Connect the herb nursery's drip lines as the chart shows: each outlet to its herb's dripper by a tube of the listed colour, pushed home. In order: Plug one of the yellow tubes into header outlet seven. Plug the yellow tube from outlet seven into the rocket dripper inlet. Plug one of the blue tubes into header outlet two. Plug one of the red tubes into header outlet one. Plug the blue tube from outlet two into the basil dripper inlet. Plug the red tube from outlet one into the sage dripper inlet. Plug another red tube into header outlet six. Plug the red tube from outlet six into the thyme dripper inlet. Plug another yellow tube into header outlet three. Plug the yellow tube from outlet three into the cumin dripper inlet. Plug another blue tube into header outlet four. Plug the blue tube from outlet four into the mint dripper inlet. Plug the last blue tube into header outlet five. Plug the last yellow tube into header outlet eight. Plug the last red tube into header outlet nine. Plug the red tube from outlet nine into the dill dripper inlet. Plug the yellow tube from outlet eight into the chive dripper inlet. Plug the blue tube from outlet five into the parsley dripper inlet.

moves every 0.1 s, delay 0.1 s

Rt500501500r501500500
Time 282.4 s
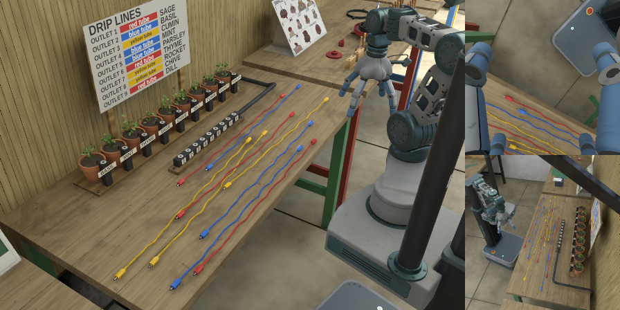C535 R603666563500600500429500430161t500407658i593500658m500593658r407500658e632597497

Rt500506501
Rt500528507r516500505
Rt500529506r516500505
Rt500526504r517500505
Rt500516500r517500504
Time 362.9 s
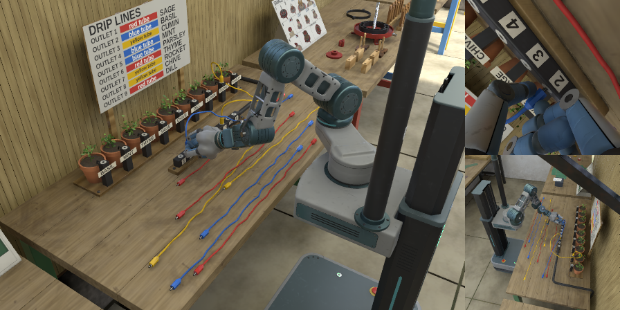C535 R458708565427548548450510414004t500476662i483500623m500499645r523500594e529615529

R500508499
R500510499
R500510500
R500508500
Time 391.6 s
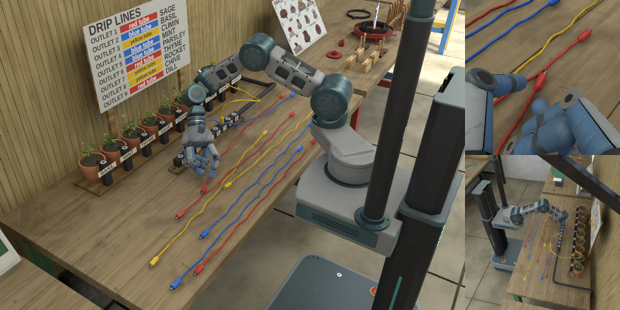C535 R470717534511575435414540532017t500459657i483500622m500495645r523500594e516628576

R493515481500489500500
R496517490500494500500
R497513497
R496509499
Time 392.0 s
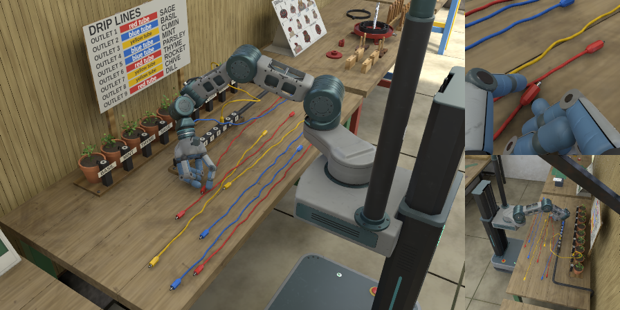C535 R468723527521575437411541519017t500459657i483500622m500495645r523500594e506635570

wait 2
Rm500497498
Rm500496497
Rm500494496
Rm500493495
Rm500492494
Rt500507503m500498499
Rm500497497
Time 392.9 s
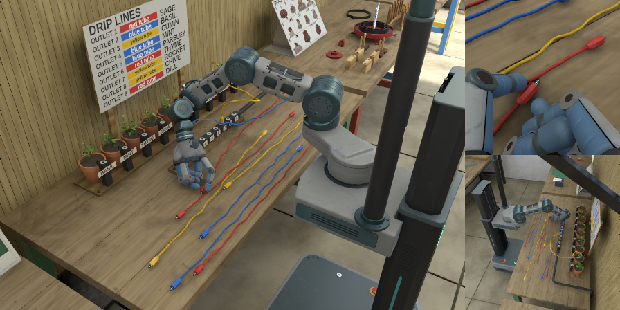C535 R467725527520575437411541520015t500459657i483500622m500494644r523500594e505637570

Rt500509502
R499501500t500513499
Rt500515498m500498498
Rt500516497
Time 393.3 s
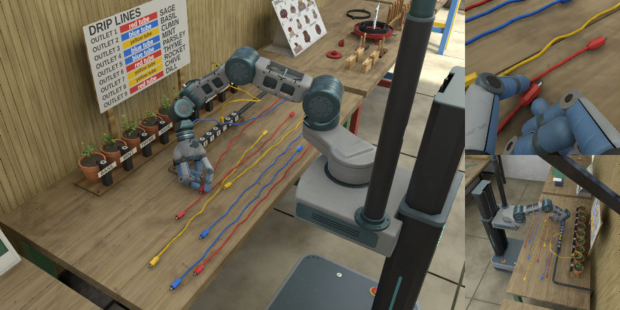C535 R467724528521575437411541519011t500464661i483500622m500494644r523500594e505637570

Rt500516496
Rm500498499
Rt500519493m500497497
Rt500521492m500495496
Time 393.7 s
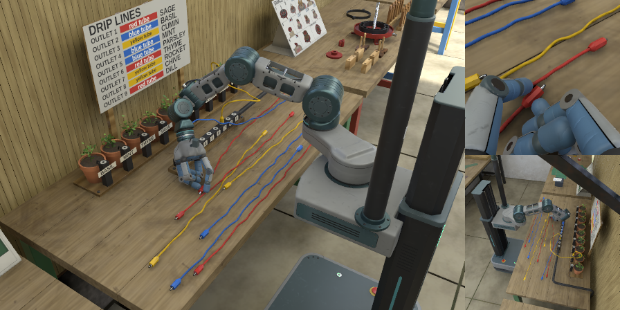C535 R468724527522574437411542519007t500469661i483500622m500495645r523500594e505637570

Rt500522491m500493494
Rt500522491m500491493
Rt500522490m500490491
R497502501
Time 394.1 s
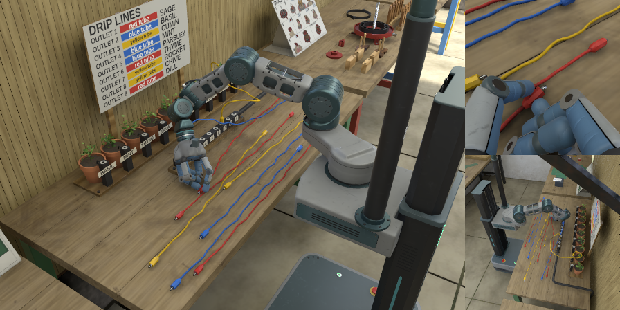C535 R468724527522574437411542519004t500472660i483500622m500495645r523500594e504637570

R497493501e503496500
R497481501e505490500
R499467500t500510498m500494497e506482499
R500462499t500514497m500492495
